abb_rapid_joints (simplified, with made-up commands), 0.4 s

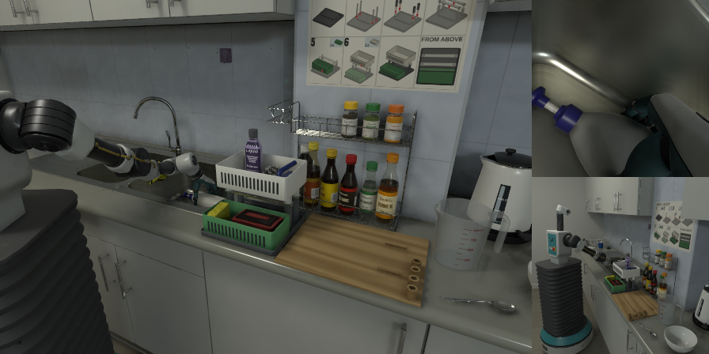R joints 53 12 23 -10 -46 34, 632 -418 703, -11 4 -99, 80 -59 -11, 81, tips 16 -1 125, 21 93 125, 4 96 126, -12 100 123, -28 95 107. Torso joints 309. Base. Camera -749 -656 1376, 92 -3 -38, -4 -100 -1
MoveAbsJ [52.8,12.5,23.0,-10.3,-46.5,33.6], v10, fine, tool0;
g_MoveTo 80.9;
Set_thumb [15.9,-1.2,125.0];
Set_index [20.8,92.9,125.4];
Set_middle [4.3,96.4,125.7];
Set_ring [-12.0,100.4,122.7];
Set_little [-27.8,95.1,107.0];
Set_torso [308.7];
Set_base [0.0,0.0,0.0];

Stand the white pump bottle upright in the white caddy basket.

MoveAbsJ [49.4,12.9,32.9,-8.6,-52.8,32.2], v100, fine, tool0;
g_MoveTo 66.1;
Set_thumb [16.1,40.7,122.0];
Set_index [20.1,66.9,124.6];
Set_middle [4.4,86.6,125.7];
Set_ring [-12.0,97.6,123.2];
Set_little [-27.6,89.5,109.2];
